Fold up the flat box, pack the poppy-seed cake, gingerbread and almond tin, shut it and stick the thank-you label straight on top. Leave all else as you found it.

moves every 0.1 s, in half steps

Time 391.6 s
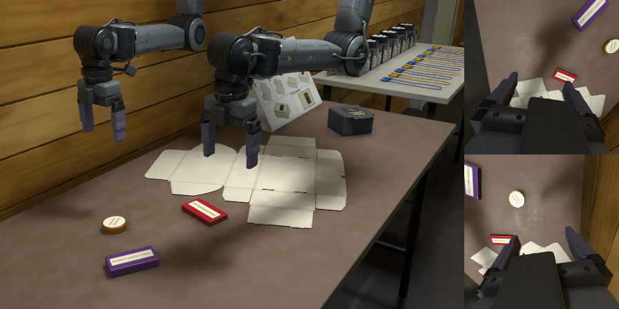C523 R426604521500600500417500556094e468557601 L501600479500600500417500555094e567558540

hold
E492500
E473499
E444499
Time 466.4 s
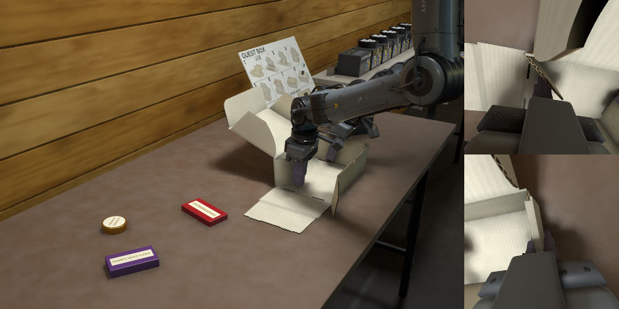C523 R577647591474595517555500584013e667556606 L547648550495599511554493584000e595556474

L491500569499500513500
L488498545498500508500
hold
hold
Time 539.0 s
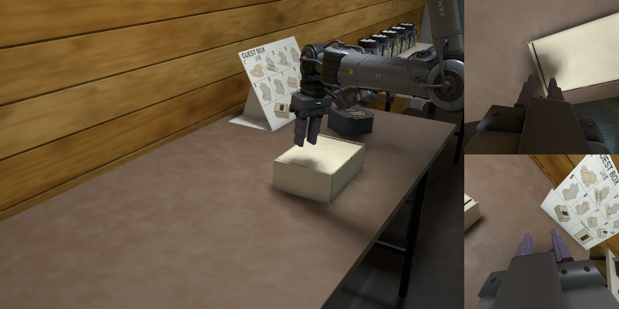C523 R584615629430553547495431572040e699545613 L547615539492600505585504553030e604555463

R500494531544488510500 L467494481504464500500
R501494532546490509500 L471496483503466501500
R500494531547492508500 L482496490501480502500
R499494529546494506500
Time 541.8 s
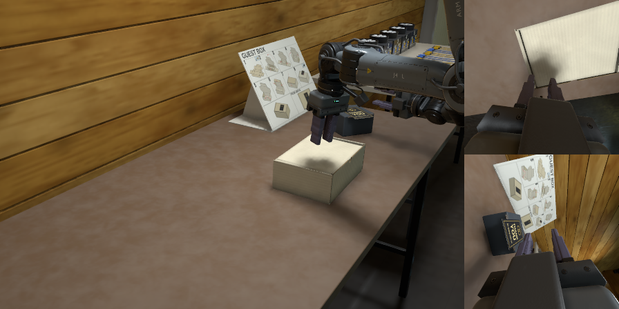C523 R619612640433500575500400500040e713553587 L558614541492599506583503555030e609555460

hold
R500506500
R500532500
R499562499500500500496
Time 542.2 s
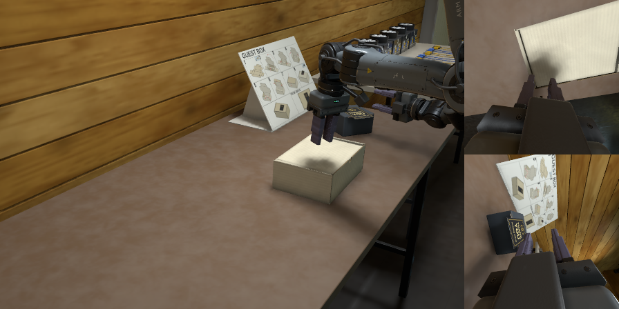C523 R619617640433500574500400500040e711555586 L558614541492599507583503555030e609555460

R497576500500502500500
R494574505
R480558520
R470542535
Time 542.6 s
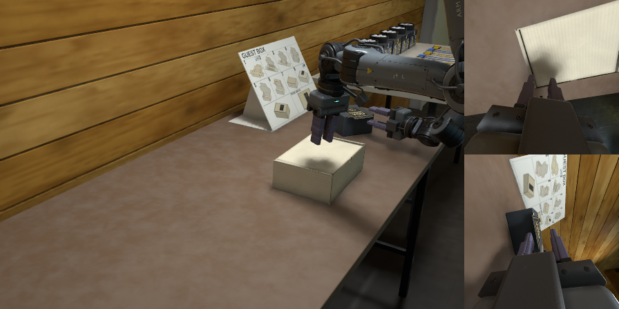C523 R616631642434500575500400500036e693560581 L558614540492599506583503555030e609555460

R471522534499500499496
R480508523
R492502512
R498500504500500500500
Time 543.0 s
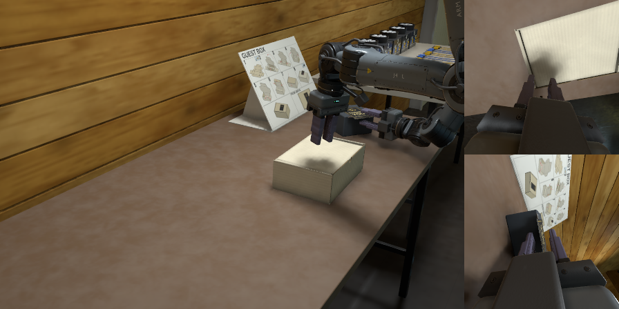C523 R612633647434500575500400500032e686561583 L558614541492599506583503555030e609555460

hold
R500500500500500500496
hold
R501500501500500500496
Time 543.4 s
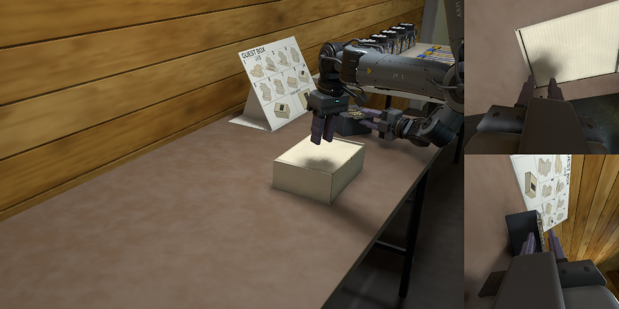C523 R612633647434500575500400500024e685562583 L558614541492599506583503555030e609555460

hold
R500500500500500500496
hold
R500500500500500500496
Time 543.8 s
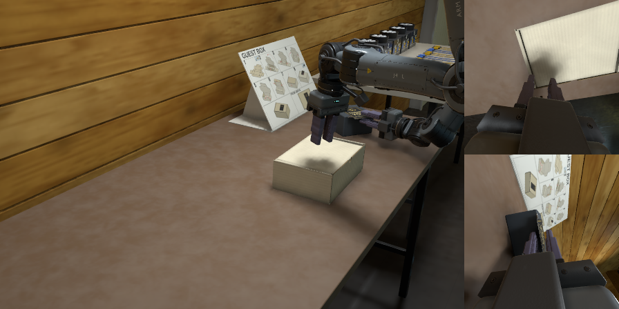C523 R612633647434500575500400500016e685562583 L558614541492599506583503555030e609555460

hold
R500500500500500500496
hold
R500500500500500500497
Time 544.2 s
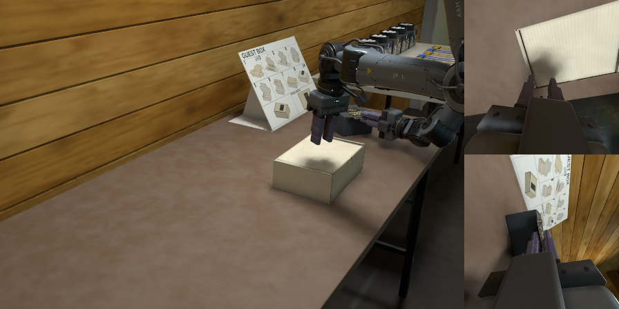C523 R612633647434500575500400500008e685562583 L558614541492599506583503555030e609555460

hold
R500500500500500500497
hold
hold
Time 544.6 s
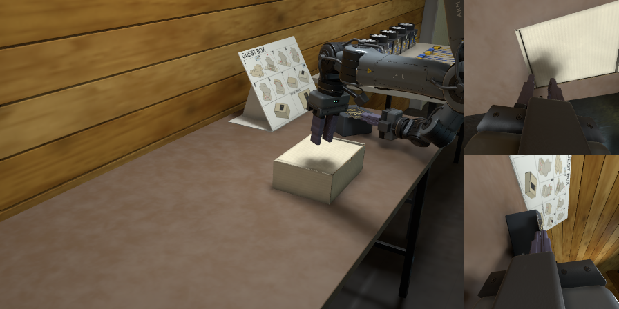C523 R612633647434500575500400500000e685562583 L558614541492599506583503555030e609555460

hold
R500488500
R500476500
R500474500
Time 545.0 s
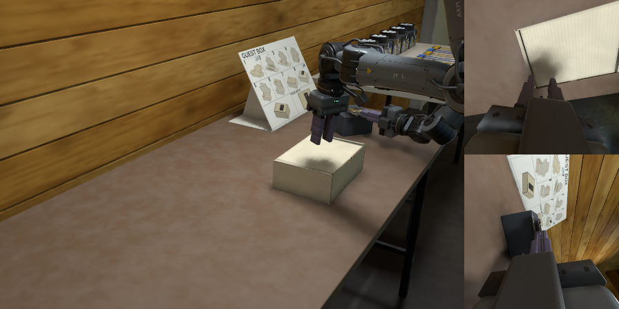C523 R612629647434500575500400500000e689561584 L558614541492599507583503555030e609555460

R501470499
R503454495
R506436492
R508428491
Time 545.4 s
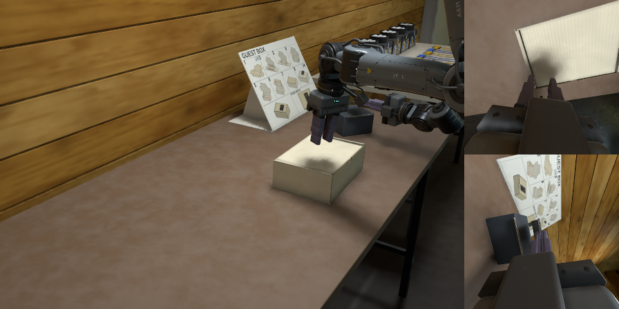C523 R613618646434500575500400500000e702558587 L558614541492599507583503555030e609555460

R506432492
R503458495
R501486499
hold
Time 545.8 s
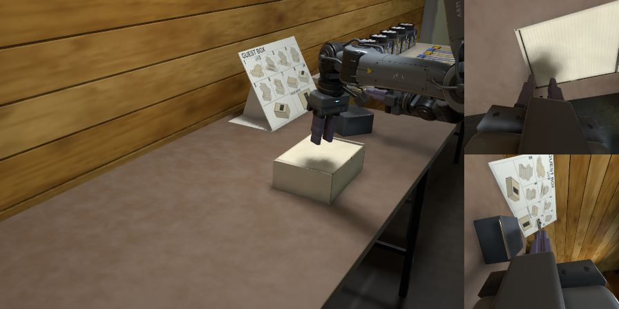C523 R614611645434500575500400500000e710554590 L558614541492599506583503555030e609555460

hold
R478502461499492499500 L495492537499484496500
R456502418497482497500 L490484573498470491500
R447502402496478498500 L487480587496464493500
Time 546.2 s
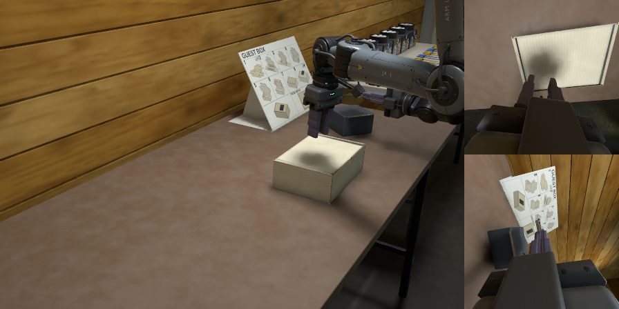C523 R608611633428502569498400502000e710555588 L557612551495600504574501567030e605558467

R450502402496478498500e492504494 L490482584496464493500
R452504401497478497500e489504497 L490484582495464491500
R452502404497478497500 L490484579496466493500
R450502405496478498500 L493488549497480497500
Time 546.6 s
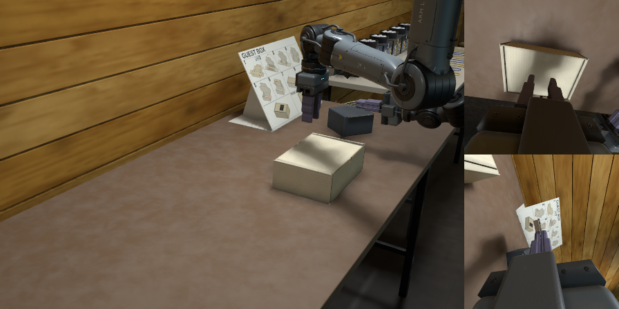C523 R597611612417505556496400504000e708556586 L554608569499600500555500584030e595562485

R452504401496478498500 L498496513499494499500
R453506400497478497500
R453504402496478496500
R452502404496478496500
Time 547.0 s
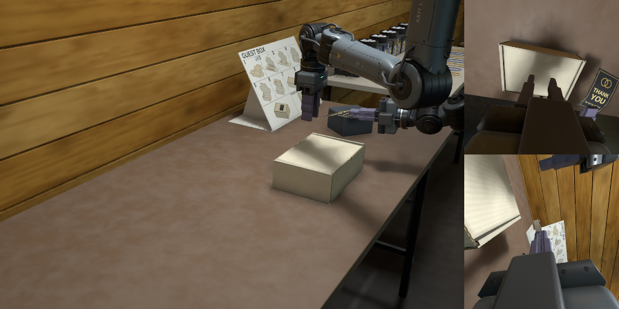C523 R586612590409509541493400506000e704557583 L554608569500600500554500584030e594562488

R452502401496478498500
R452502401496478498500
R453502402497478497500 L500500500
R454502404496478496500
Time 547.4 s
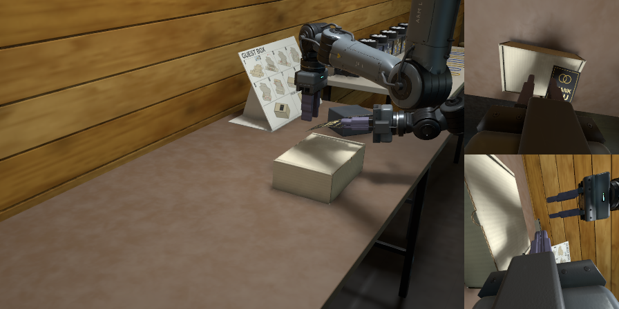C523 R576613568404511526490401507000e697559579 L554608569500600500554500584030e594562487

R457504410496480496500
R472502445499488499500
hold
R503500500
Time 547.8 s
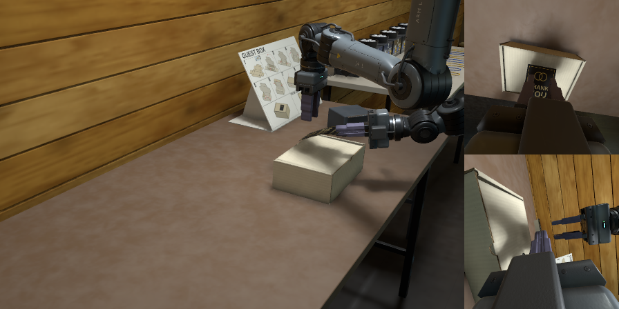C523 R571613558403513519488401507000e692560576 L554608569500600500554500584030e594562488

hold
hold
hold
R500516500 L500518500
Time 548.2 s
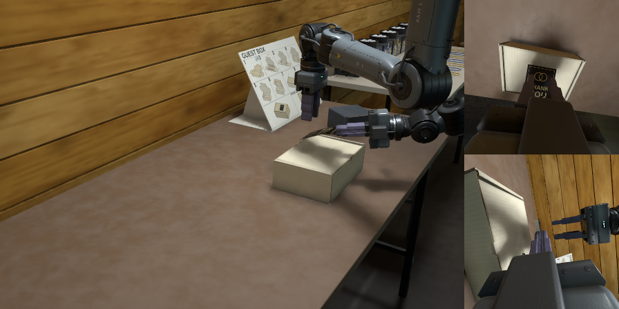C523 R571613558403513518488401507000e692560577 L554609569500600500554500584030e594562488

R500532500 L500534500
R500538500 L501540499
R500536500500502500500 L500538500
R500532500 L500538500500502500500
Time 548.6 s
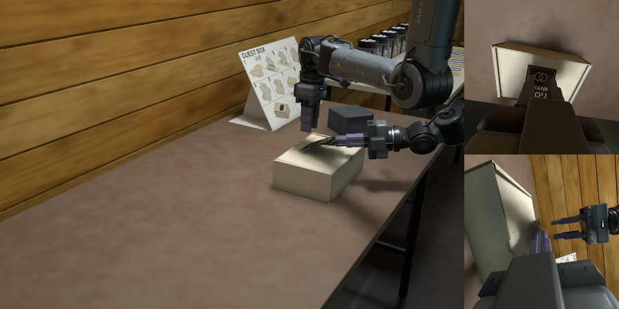C523 R571622558403513519488401507000e688561573 L554617569500600500554500584030e594562487

R499528499 L500538500
R499526501 L500538500
R500524503 L500538500
R500514500 L500530500
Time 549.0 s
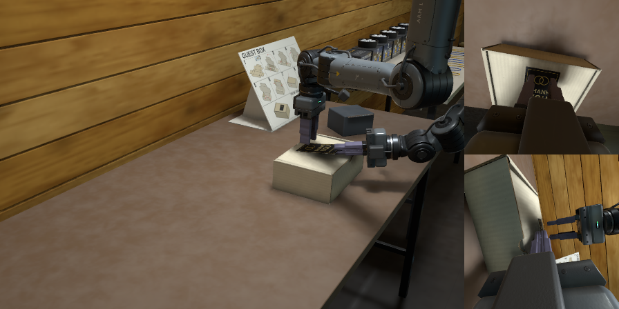C523 R571627558403513519488401507000e684561570 L554626569500600500555500584030e595562488

L500522500
L501518501
L501518501
L500518500
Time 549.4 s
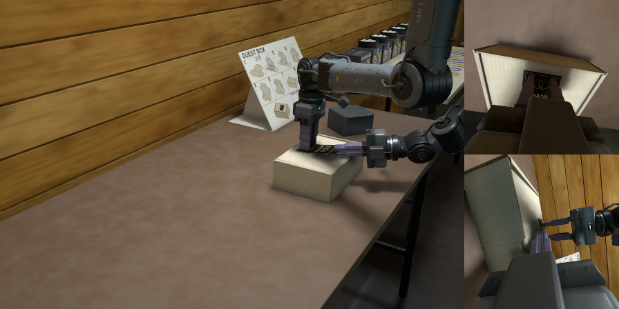C523 R571627558403513519488401507000e684561570 L555630569500600500555500584030e595562488

R500500500500500500515 L500518500
L500514500
hold
hold
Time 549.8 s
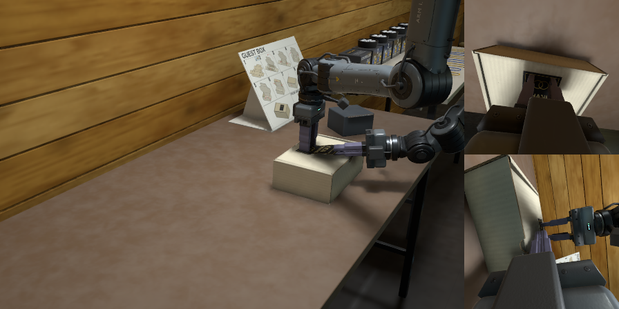C523 R571627558403513519488401507002e683561570 L554630569500600500555500584030e595562488

hold
hold
hold
hold
R513502499
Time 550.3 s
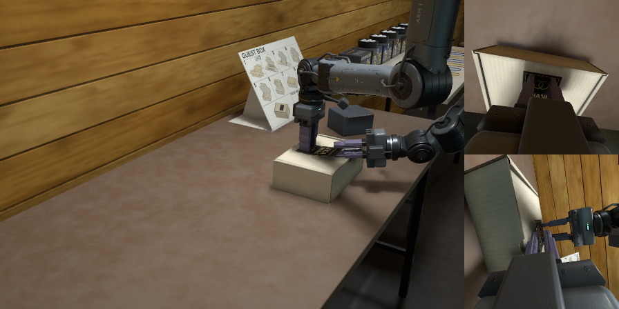C523 R571627558403513519489401507015e684561570 L554630569500600500555500584030e595562488

R523502496
R530502495499500499500
R531500496 L503510497
R543494494 L513494491
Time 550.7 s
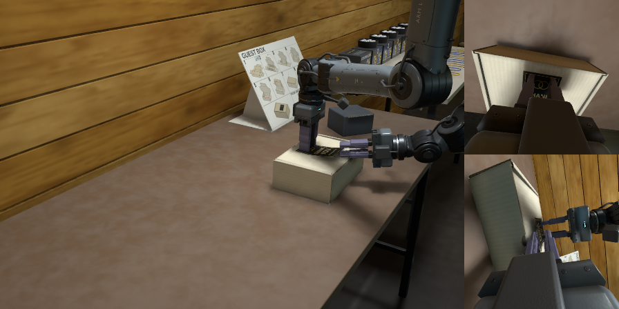C523 R575626557403513519489401508015e688560570 L554630569500600500555500584030e595562488

R554486492 L527480482
R559480488 L537488475
R550480490 L537510475
R529486493 L524522484
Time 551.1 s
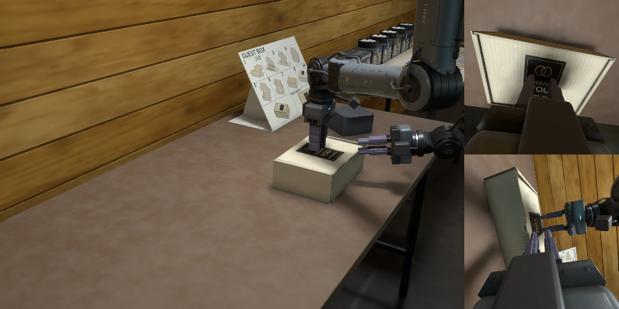C523 R587623554403514519488401508015e699558572 L561629564500600500555500584030e597562482

L510518493
L512494492
L525480483
L535488476
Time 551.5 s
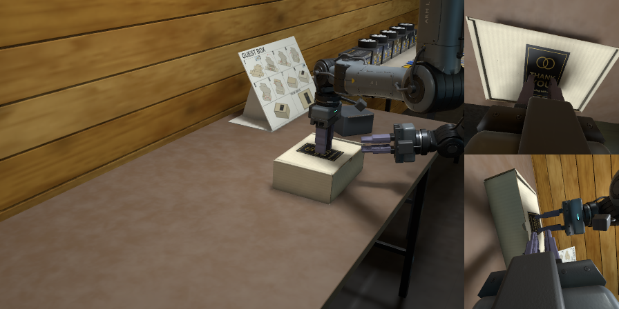C523 R588622554403513519488401508015e700558573 L565629562500600500555500584030e598561478

L537510475
L524522484
L507522496
L499514501
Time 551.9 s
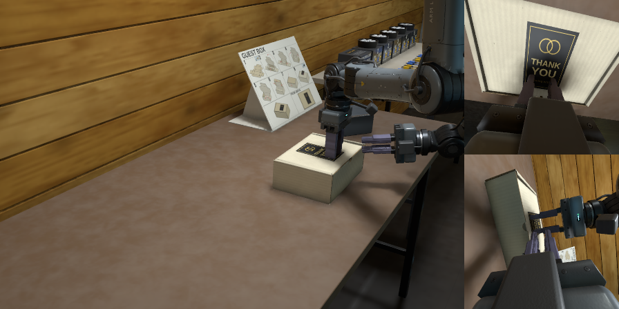C523 R588622554403513519488401508015e700558573 L570631558500600500555500584030e600560474

hold
hold
hold
R520474498500500500540e523496517 L491474487500500500540
R537446494500500500540 L478440469
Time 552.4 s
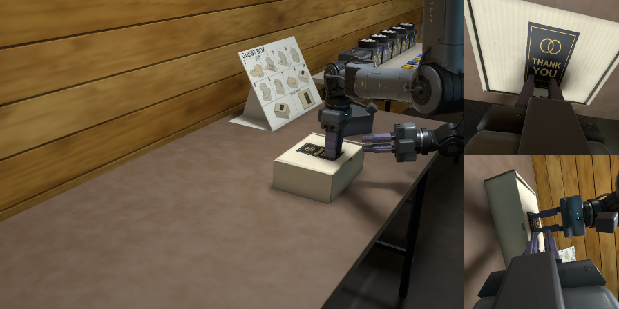C523 R589619554403513519488401508015e702558574 L569629557499600500555500584030e600560472

R547438490500500500540 L463438444
R542442490500500500540 L452456422
R524466494500500500540 L445464415
R507490499501500501536 L448470421
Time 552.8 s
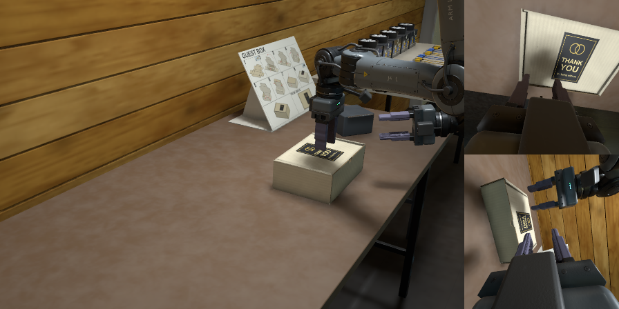C523 R598608552403514519487401508048e712554579 L560618542500600500555500584056e609557466

R499498501500500503500 L467482451
L488494484
hold
L500500500
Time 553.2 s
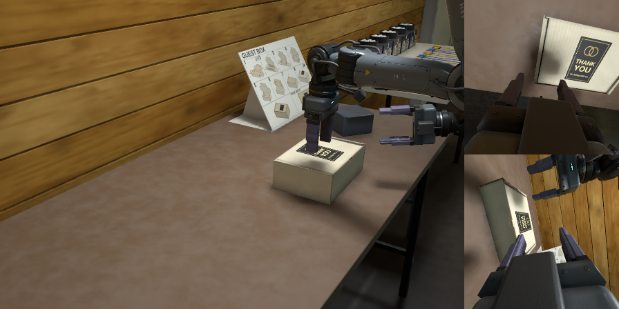C523 R598608553403513519489401508070e712554579 L556615535500600500555500584070e614556465

R499500499
hold
hold
hold
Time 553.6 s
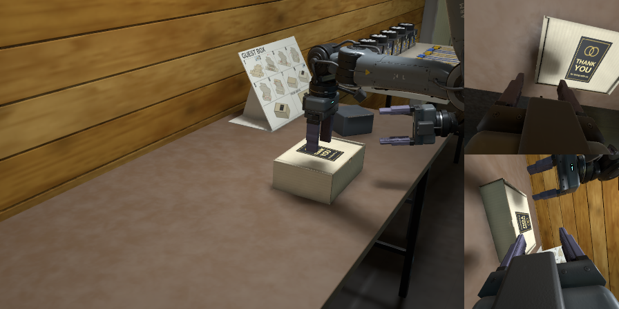C523 R598608552403513519489401508070e712554579 L556615535500600500555500584070e613556465

hold
hold
hold
hold
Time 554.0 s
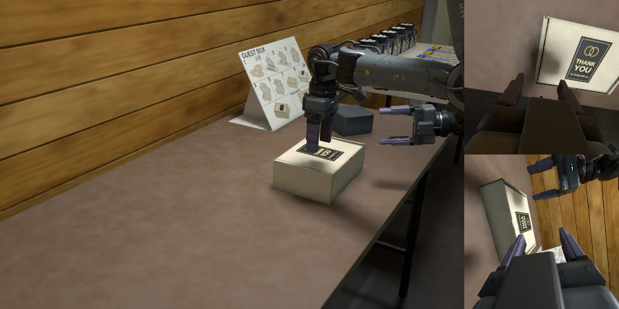C523 R598608552403513519489401508070e712554579 L556615535500600500555500584070e613556465

hold
hold
hold
hold
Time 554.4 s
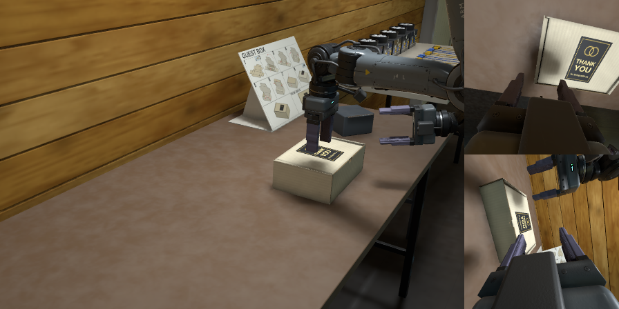C523 R598608552403513519489401508070e712554579 L556615535500600500555500584070e613556465

done
